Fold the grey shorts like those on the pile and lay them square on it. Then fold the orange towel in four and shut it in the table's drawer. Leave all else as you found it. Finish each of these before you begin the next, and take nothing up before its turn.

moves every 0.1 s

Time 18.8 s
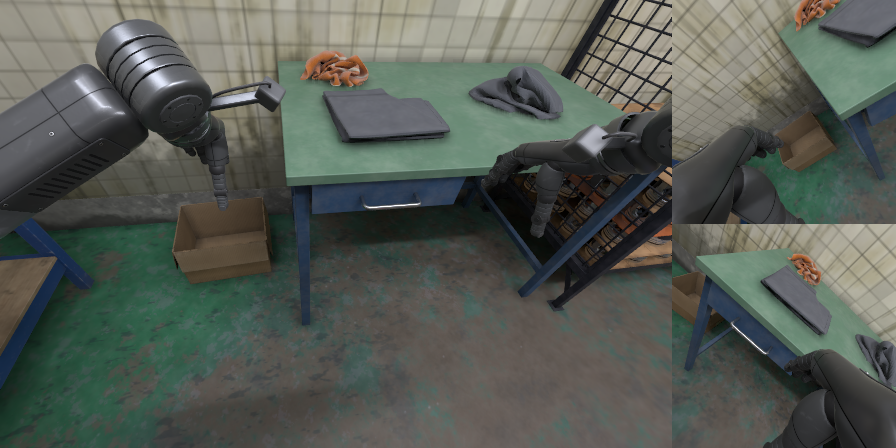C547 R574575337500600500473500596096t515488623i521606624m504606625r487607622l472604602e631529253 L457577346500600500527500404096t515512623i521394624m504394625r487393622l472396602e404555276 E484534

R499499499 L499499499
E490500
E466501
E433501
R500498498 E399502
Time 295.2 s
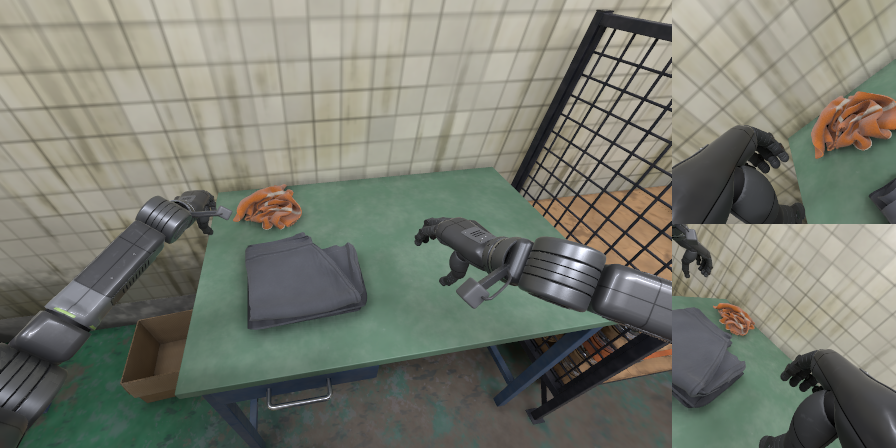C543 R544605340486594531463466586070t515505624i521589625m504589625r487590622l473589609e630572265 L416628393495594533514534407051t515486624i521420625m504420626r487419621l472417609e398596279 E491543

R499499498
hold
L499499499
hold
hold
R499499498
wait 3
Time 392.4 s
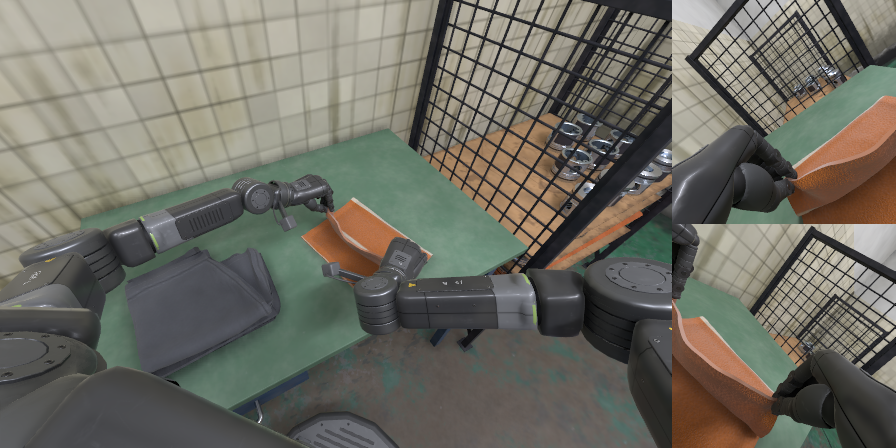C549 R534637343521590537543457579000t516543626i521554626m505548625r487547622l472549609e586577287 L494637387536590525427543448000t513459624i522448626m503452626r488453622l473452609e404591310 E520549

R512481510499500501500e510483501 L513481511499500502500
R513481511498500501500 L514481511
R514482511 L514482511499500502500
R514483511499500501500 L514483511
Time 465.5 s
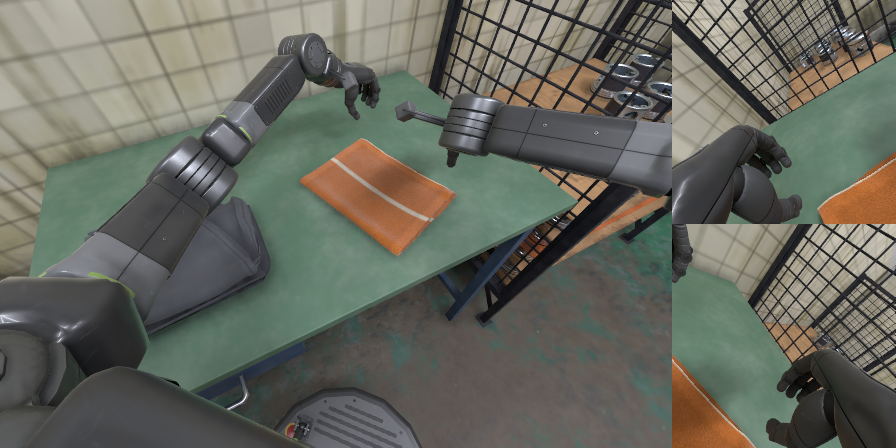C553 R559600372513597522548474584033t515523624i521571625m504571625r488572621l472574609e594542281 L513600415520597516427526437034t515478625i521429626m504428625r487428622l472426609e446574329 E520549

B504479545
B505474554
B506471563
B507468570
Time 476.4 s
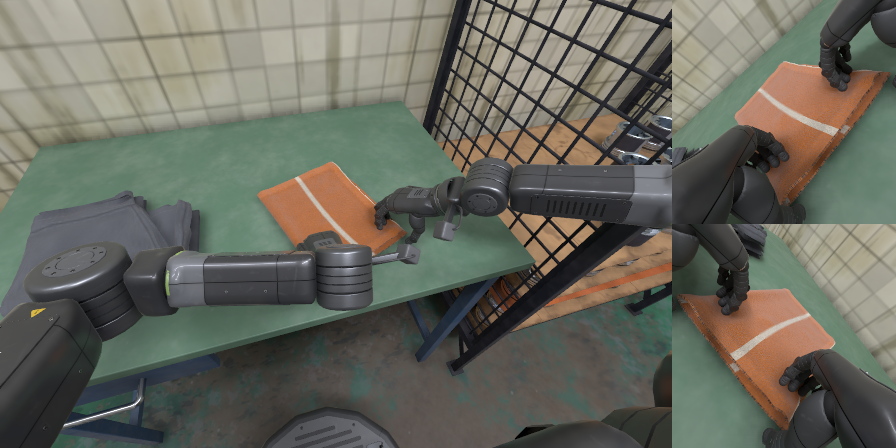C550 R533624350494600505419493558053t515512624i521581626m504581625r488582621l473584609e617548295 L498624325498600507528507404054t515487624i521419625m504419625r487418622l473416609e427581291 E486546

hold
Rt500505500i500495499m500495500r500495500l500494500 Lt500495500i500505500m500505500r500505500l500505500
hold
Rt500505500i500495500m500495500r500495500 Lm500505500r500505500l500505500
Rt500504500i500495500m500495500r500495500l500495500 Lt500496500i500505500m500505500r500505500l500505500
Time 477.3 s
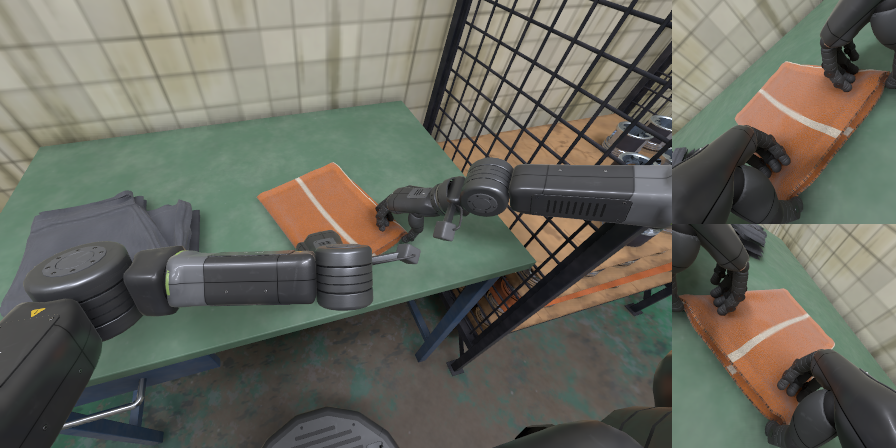C550 R533624350494600505419492558038t515521624i521574626m504573625r488571622l473572609e617548295 L498623325498600507528507404038t515479625i521426626m504427625r487428622l473427609e427581291 E486546

R500503499t500504500i500494500m500496500r500495500l500495500 L500503498t500496500i500506500m500505500r500506500l500505500
Rt500504500i500494500m500496500r500495500l500495500 Lt500495500i500507500m500505500r500506500l500505500
Rt500504500i500494499m500496500r500495500l500495500 L500502498t500495500i500507500m500505500r500506500l500505500
Rt500504500i500493499m500496500r500495500l500495500 Lt500495500i500508499m500505500r500506500l500505500
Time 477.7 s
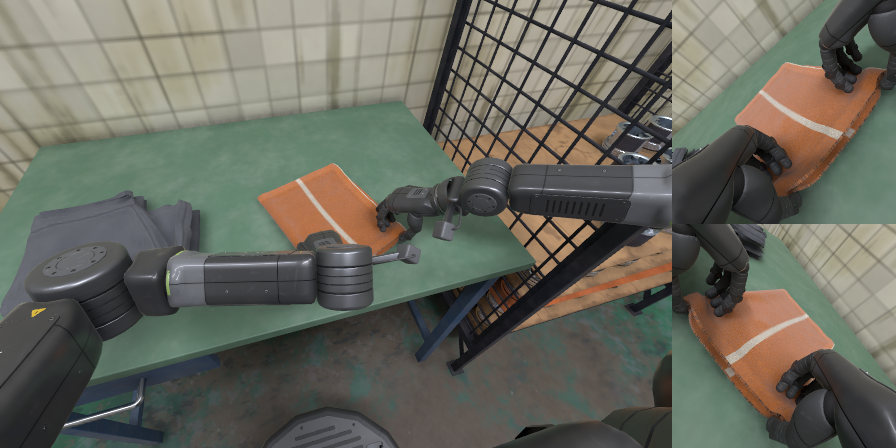C550 R533623350494600505419492558031t515524624i521570626m504570625r488566622l472566609e617548296 L498623325498600507528508404030t515475625i521430626m504431625r487434622l473433609e427581291 E486546

Rt500504500i500493499m500496500r500495500l500495500 L499503498t500495500i500509499m500505500r500506500l500505500
Rt500505500m500496501r500495500l500495500 Lt500495500i500508499m500505500r500506499l500505500
Rt500505500i500494500m500496501r500495500l500495500 L499503498t500495499i499507499m500505500r500506499l500505500
R502503499t499505500m500496500r500495500l500495500 Lt499495499i499501499m500505500r500506500l500505500
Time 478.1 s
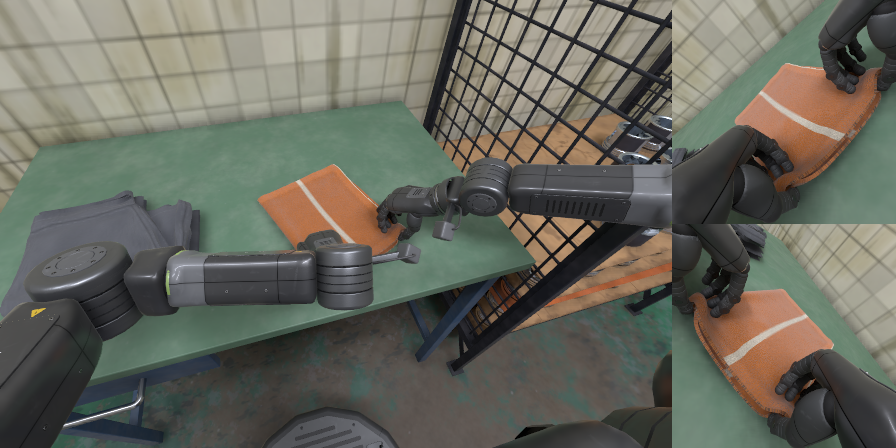C550 R533623350494600505419492558023t516529624i522566626m504566625r488560622l472560609e617548296 L498623325498600507528508404019t516470625i522436626m504436625r487441622l472439609e427581291 E486546

Rt499505500i499494500m500495500r500495500l500495500 Lt499495500m500505500r500505500l500505500
Rt500505500i499493500m500494500r500495500l500495500 Lm500505500r500505500l500505500
R502503499t500505500i499492499r500494500l500495500 Lt500496500m500501500r500506500l500505500
R503503499t500506500i500491499m500494500r500494500l500495500 Lt500494499i500499500r500506500l500505500
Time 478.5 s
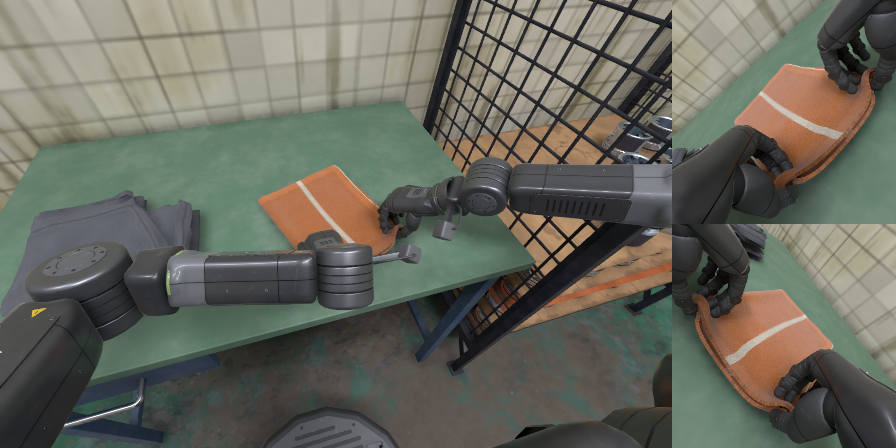C550 R532623350494600505419492558014t515534625i521563627m504563626r487555622l472554609e617548296 L498623325498600507528507404014t515466625i521436625m504438626r487447622l472445609e427581291 E486546

Rt500506500i500491499m500494500r500494500l500496500 Lt500494499l500505500
Rt500506499i500492499m500494499r500495499 Lt500494500
Rt500507499i499492499m500499499 Lr501502499
R502503499t500509499i499497499 Lt499494500
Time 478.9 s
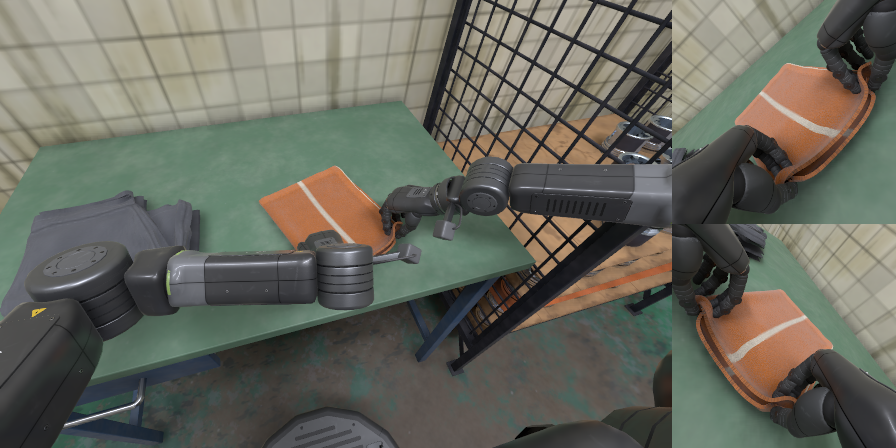C550 R533623350494600505419492558006t515537625i522557627m504559626r487548622l472549609e617548296 L498623325498600507528507404011t516462625i521435625m504437626r487451622l472450609e427581292 E486546

Rt501517494i499488496m500494498r500501500l501502500 Lt499492499i500499500
Rt503531485i498480491m500489496r501500500l501501500 L498502499
Rt505540476i498473487m500486494 L498503499t500491497i500503500m500503499r500492500l500496500
Rt505539477 L498503499t502478490i499511497m500507497r500490500l500489500
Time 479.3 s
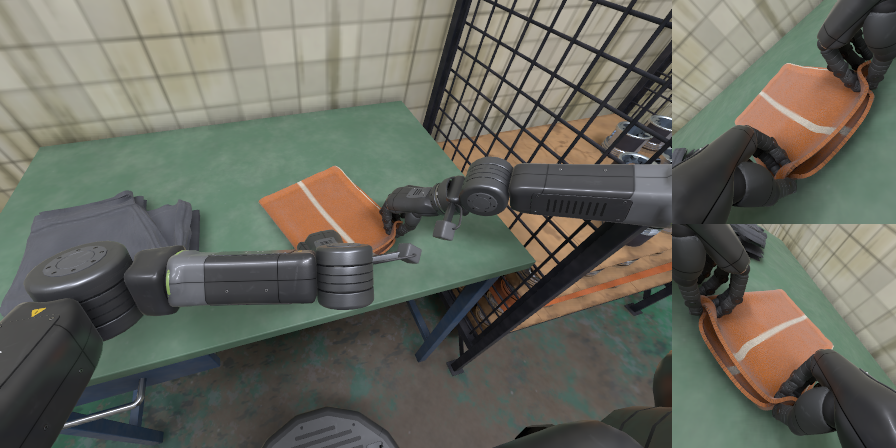C550 R533623349494600505419492558001t514541624i518557627m504557625r488548622l473551609e617548296 L498623325498600507528507404008t515458625i521433625m504436626r488451622l472450609e427581292 E486546

Rt507538478 Lt504466481i499519494m500511495
Rr499500500 Lt505463477i499521492m500513495
Ri499474488 Lt505465478
Lt505465479i499519493
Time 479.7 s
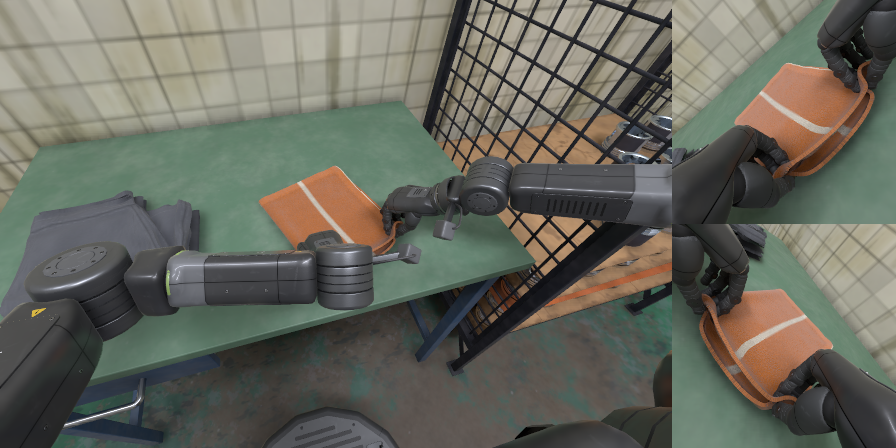C550 R533623350494600505419492558000t516542624i521556627m503556625r487548622l473550609e617548295 L498623325498600507528507404003t516454624i521436625m504437625r488442622l472440609e427581291 E486546

hold
L498503499
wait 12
R501500500 L498500499
R501497500 L498497500
R500492500 L497492500
R499487500 L497487501m501512495
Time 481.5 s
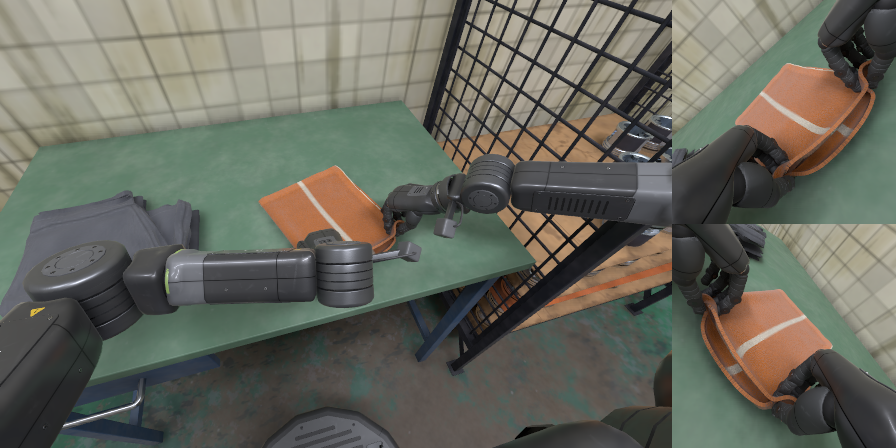C550 R533622349494600504419493558000t516542624i521557627m503556625r487548622l473550609e617547295 L498622325498600506528507404003t516454624i521436625m504437625r488442622l472440609e427581291 E486546

R497484501 L497484502
R497484502 L497483503
R496484503 L496483504
R495485505 L495485504
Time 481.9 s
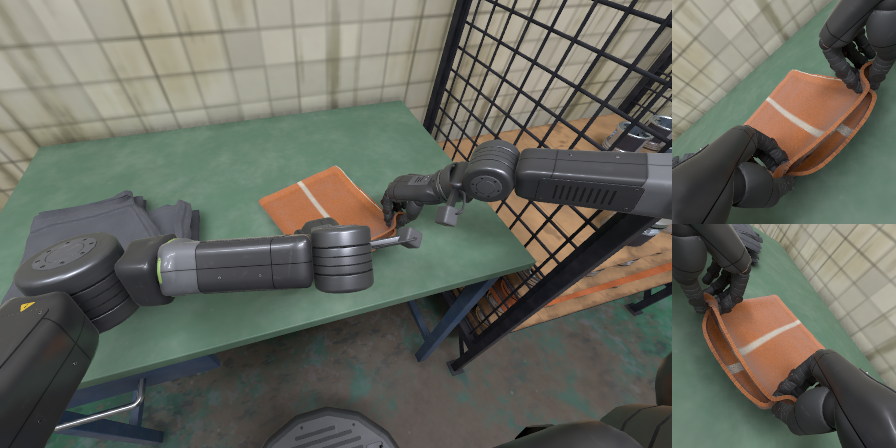C550 R532616350495600504419493558000t516542624i521557627m503555625r487548622l473550609e617546295 L497616326498600506528506404003t516454624i521436625m504437625r488442622l472440609e426578292 E486546

R494485506 L494485505e496482505
R495485506t505538478 L494485506e496476506
R495485506 L494485506e496479505
R495486506l500499500 L495487505e497487503
